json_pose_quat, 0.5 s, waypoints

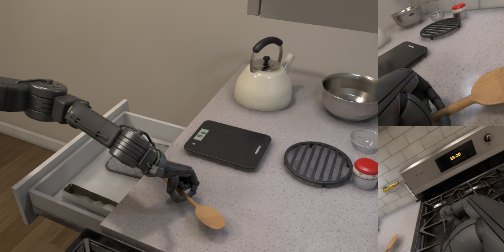R 446 16 390, 30 87 -39, 92 -37 -11, 81, tips 13 -10 103, 18 89 104, 3 90 105, -11 90 102, -24 88 86. L 660 430 162, 35 -14 -93, -39 -92 0, 2, tips 14 -26 91, 16 -44 92, 5 -37 56, -8 -34 51, -18 -33 46. Camera 964 -161 819, -38 74 -56, 89 45 -1
{"right": {"position": [0.446, 0.016, 0.390], "rotation": [0.348, -0.705, -0.443, -0.431], "gripper": 0.081, "thumb": [0.013, -0.010, 0.103], "index": [0.018, 0.089, 0.104], "middle": [0.003, 0.090, 0.105], "ring": [-0.011, 0.090, 0.102], "little": [-0.024, 0.088, 0.086]}, "left": {"position": [0.660, 0.430, 0.162], "rotation": [0.036, 0.962, -0.198, 0.187], "gripper": 0.002, "thumb": [0.014, -0.026, 0.091], "index": [0.016, -0.044, 0.092], "middle": [0.005, -0.037, 0.056], "ring": [-0.008, -0.034, 0.051], "little": [-0.018, -0.033, 0.046]}}

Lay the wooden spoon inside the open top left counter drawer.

{"left": {"position": [0.648, 0.429, 0.190], "rotation": [0.036, 0.961, -0.199, 0.187], "gripper": 0.000, "thumb": [0.014, -0.030, 0.088], "index": [0.018, -0.036, 0.087], "middle": [0.006, -0.038, 0.052], "ring": [-0.008, -0.035, 0.048], "little": [-0.018, -0.034, 0.043]}}
